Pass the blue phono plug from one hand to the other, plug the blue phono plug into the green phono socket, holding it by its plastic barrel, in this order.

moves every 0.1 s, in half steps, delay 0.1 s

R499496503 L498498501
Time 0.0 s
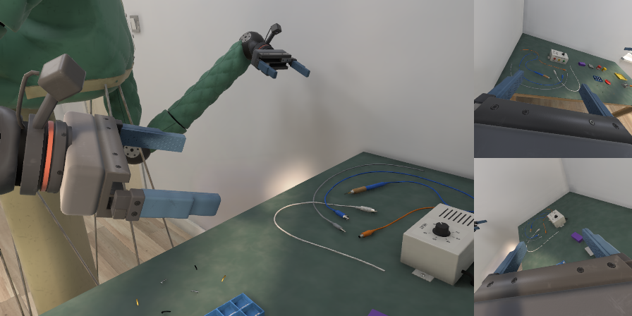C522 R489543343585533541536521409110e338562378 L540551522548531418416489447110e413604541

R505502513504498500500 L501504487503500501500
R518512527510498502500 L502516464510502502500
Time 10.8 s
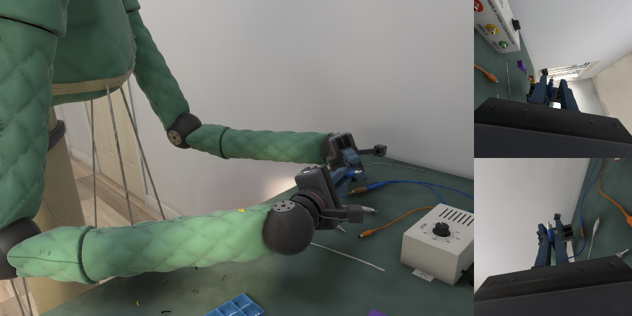C522 R553586426564496577530593480009e392596394 L560583427493482402468407520026e455593545

R511516491476516525500e502476436 L534506525519508477500
R512516488477516527500 L534506520522510474500
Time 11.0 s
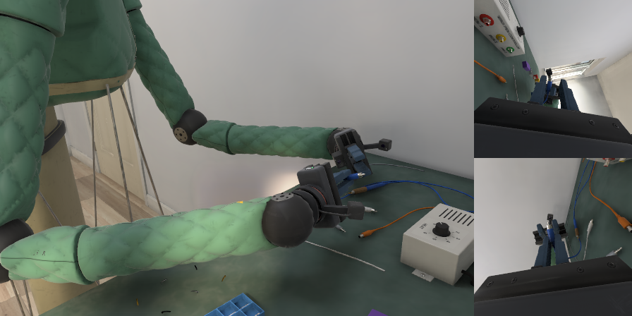C522 R555587425567506574522593472009e392593388 L564584431490487401463408516026e460591549

R512516488475516528500 L536506520524510470500
R511516491475516528500 L535508516523510473500
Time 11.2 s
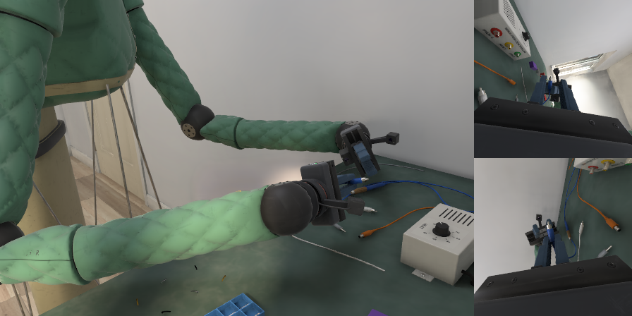C522 R556590424570519569512592463009e392591382 L568585433486496401455411510026e467588552

R511516491475516528500e529492475 L537506515523510473500
R511514489475516528500e535504496 L538506514523510473500
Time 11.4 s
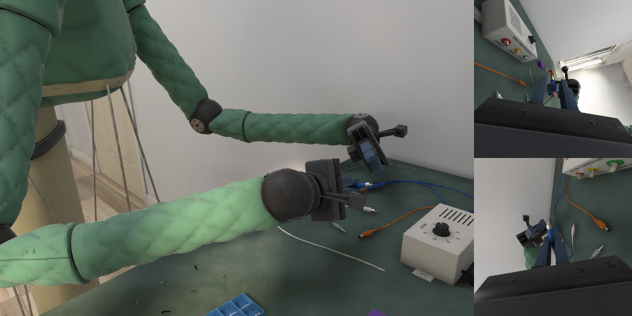C522 R558592423571531563501589454009e393588376 L572586435482506402447415504026e473585554

R511516489475516528500 L538506514523510473500
R510516487473516529500 L540508512524510470500
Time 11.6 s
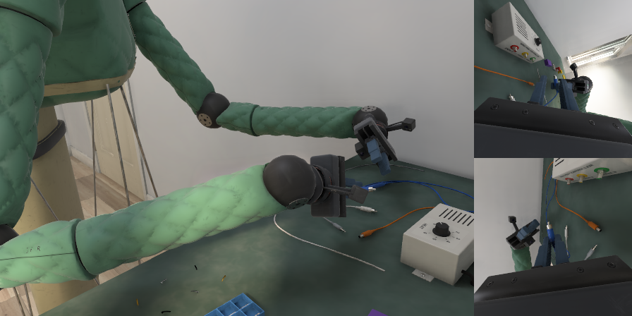C522 R559594422571543555490584447009e396588376 L576587436480516403440420500026e479580556

R509516485473516529500 L539508510523510473500
R509514485474518526500 L534504510520508476500
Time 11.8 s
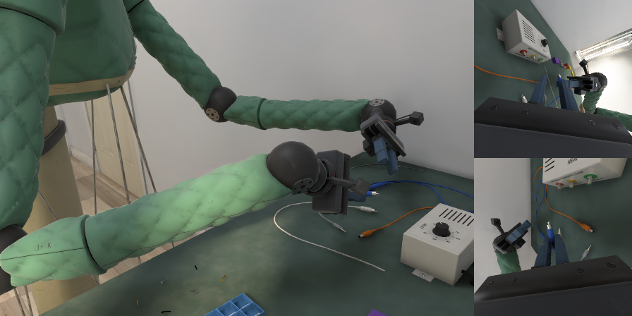C522 R560596421569555547479577440009e400589376 L580588437478526406432427495026e485576558

R507514486475518528500 L527502508518506480500
R507512486475516528500 L516500506512504486500
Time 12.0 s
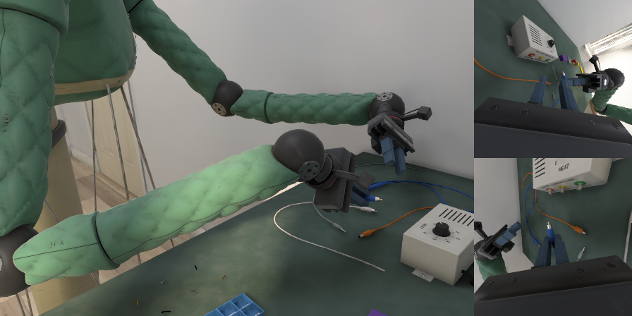C522 R562598419566565537468569435009e404591378 L584589438478535409426433492026e490572558

R506512484475516528500
R505514487475516528500
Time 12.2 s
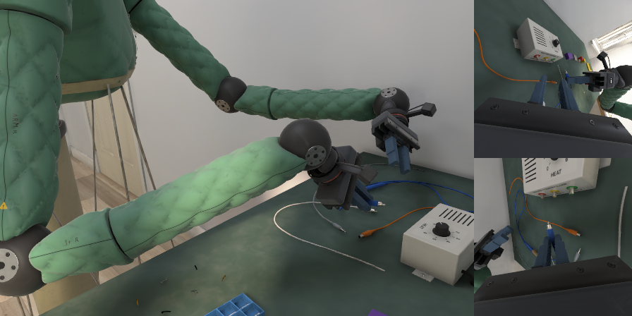C522 R563599417561574527458559431009e409592379 L586590439479541411422438490026e493569559

R505512487475516528500
R505510487475516528500
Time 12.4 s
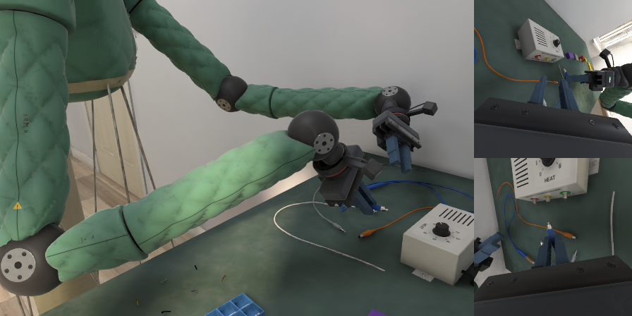C522 R563601416555582516449549429009e415592379 L586590439479541411422438490026e493569559

R504512488475516528500e580482469
R503512486475516528500e588460435
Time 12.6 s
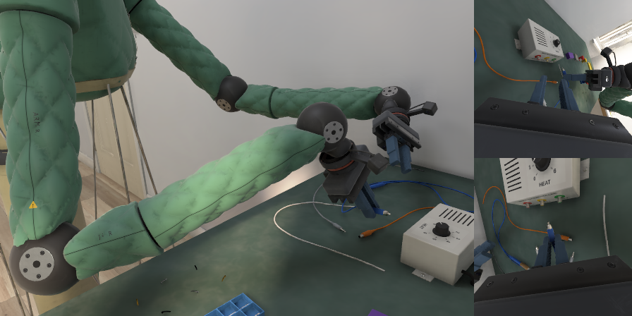C522 R564603414548588506441537428009e422592379 L586590439479541411422438490026e493569559

R502510484475516528500e594444418
R502510484477514527500e591446432 L498496501
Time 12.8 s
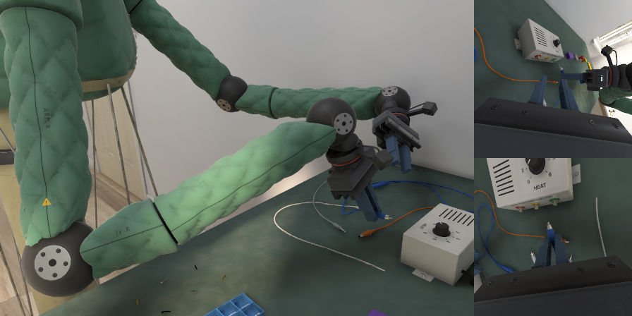C522 R565604413539592495434524429009e430588373 L586590439479541411422438490026e493569559

R501508487480512524500e584452448
R500510489485510517500e565464464
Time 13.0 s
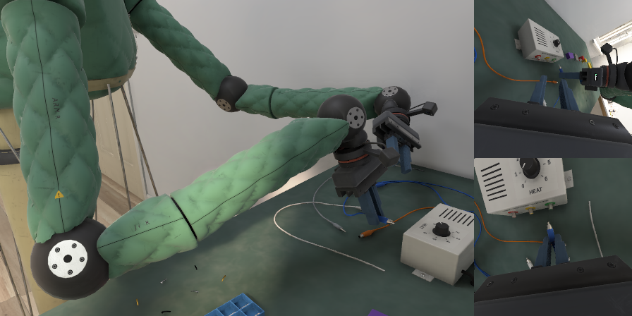C522 R565606411530594484428512431009e439582365 L587590439479541411422438490026e493569559

R502512490491506510500e544472475
R505510491e527480482
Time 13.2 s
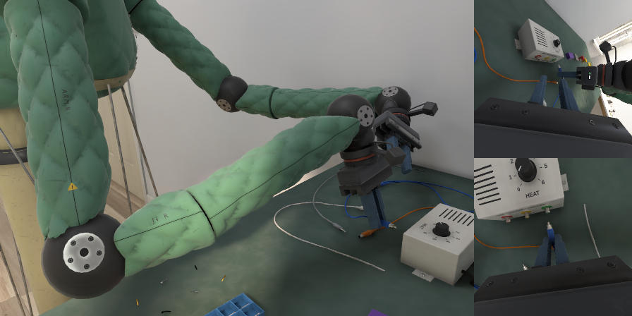C522 R566607409523595478425503434009e445578361 L587590439479541411422438490026e493569559

R505504491e523480482
R502500495500500500500e518484486
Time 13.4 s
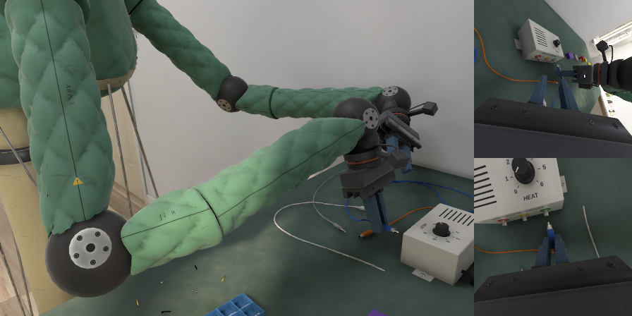C522 R567609408521595476424500434009e447576358 L587590439479541411422438490026e493569559

R501496497
hold
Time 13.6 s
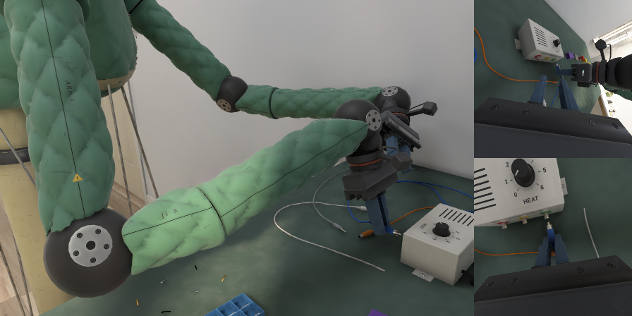C522 R567609407521595476424500434009e448574356 L587590439479541411422438490026e493569559

hold
hold
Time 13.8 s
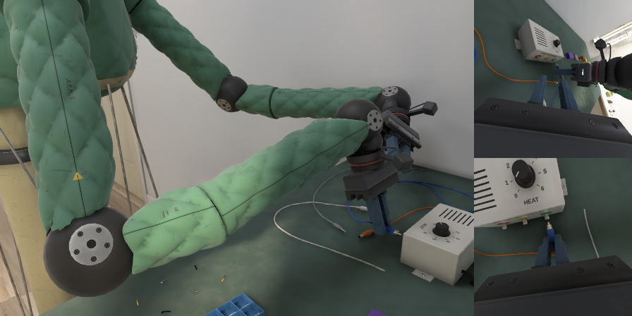C522 R567609407521595476424500434009e449574356 L587590439479541411422438490026e493569559

R501502502501502502500e513496501
R504506498e519490494
R506504498503502501500e521484487
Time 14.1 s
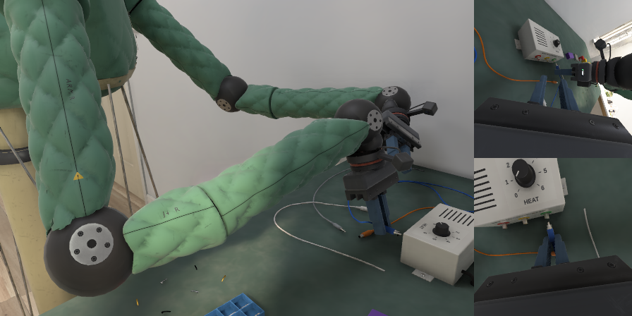C522 R567609408520595476424500435009e449573356 L587590439479541411422438490026e493569559

R505500496e519482483
R503496497e521480483
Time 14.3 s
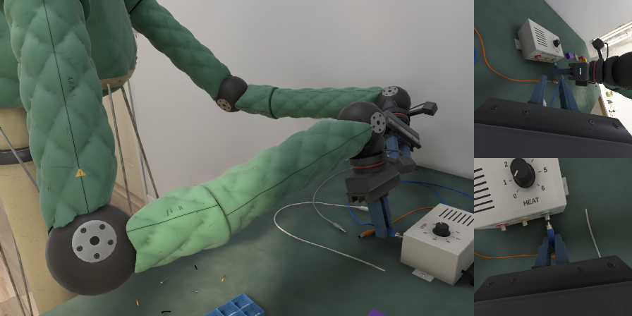C522 R568610407520595476424500435009e450572354 L587590439479541411422438490026e493569559

R502496495e519480483
R504496494e519478483
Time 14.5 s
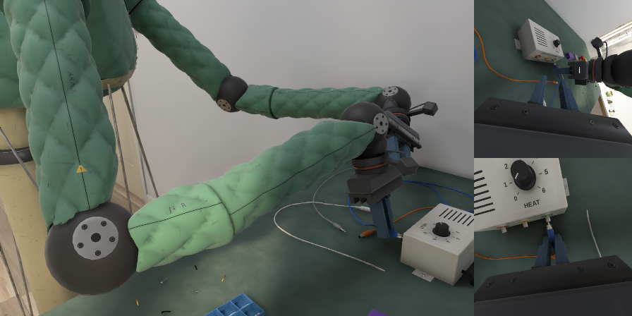C522 R569611407520595477424500435009e452569352 L587590439479541411422438490026e493569559

R506496493e520478485
R505496491e522478484
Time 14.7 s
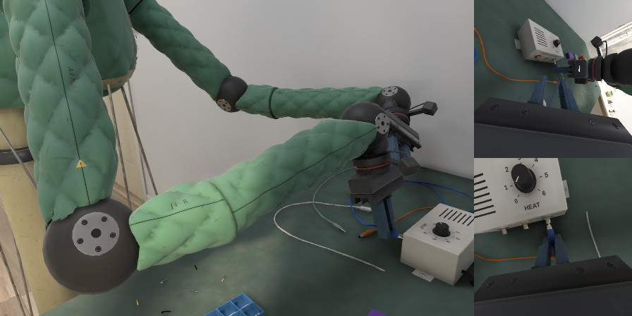C522 R569610406520595477424500435010e453567350 L587590439479541411422438490026e493569559

R507496491e522478484
R508496488e522478484
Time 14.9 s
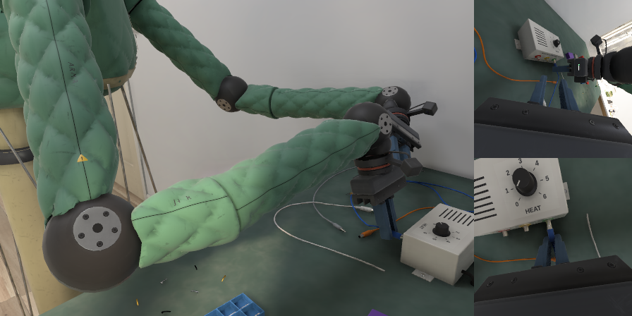C522 R570610405519595477424500435009e454564348 L587590439479541411422438490026e493569559

R513496484e521480487
Re517486493
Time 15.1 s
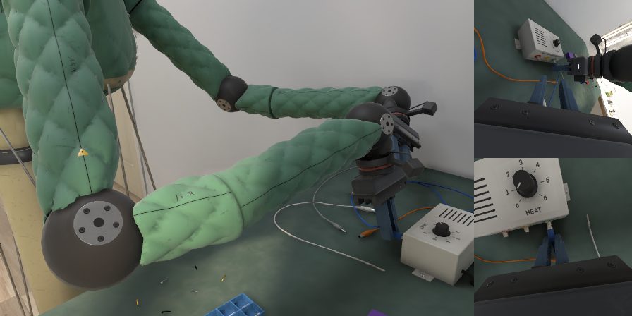C522 R570610405519596478424500435009e456562346 L586590439479541411422438490026e493569559

hold
R501496497
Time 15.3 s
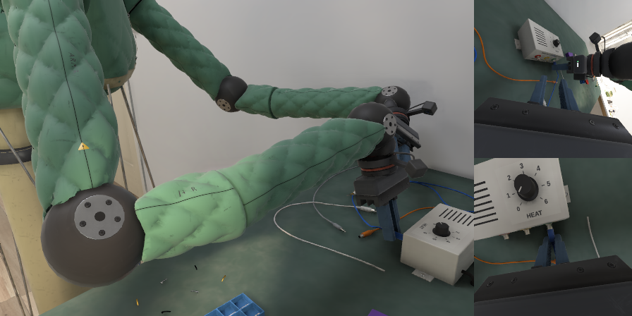C522 R571610404519596478424500435010e457560344 L586590439479541411422438490026e493569559

R497496503
hold
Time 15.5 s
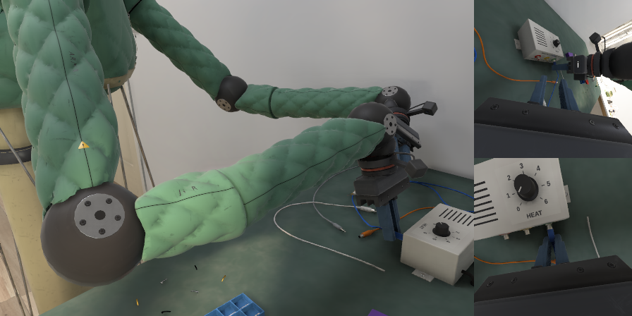C522 R571610404519596478424500435009e457560344 L587590439479541411422438490026e493569559

hold
hold
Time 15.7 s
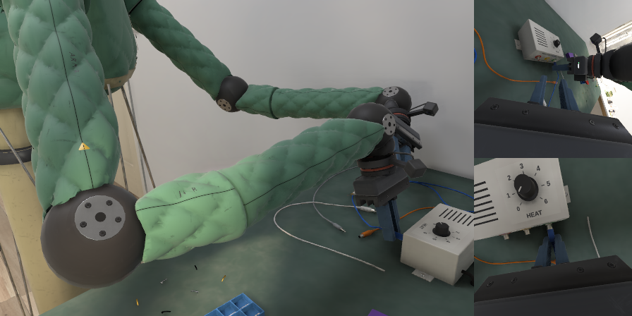C522 R571610404519595477424500435009e457560344 L587590438479541411422438490026e493569559

R496496502497500499521
R498496501
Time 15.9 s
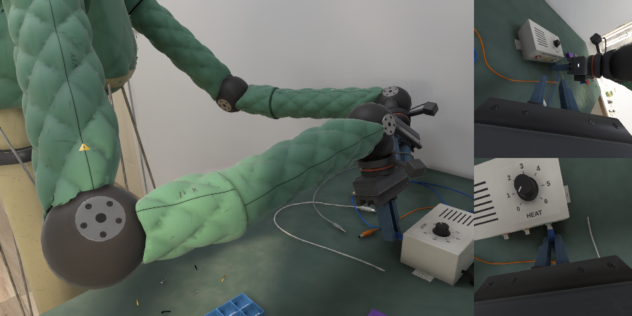C522 R571610404520595477424500435009e457560344 L587590439479541411422438490026e493569559

hold
R496492502
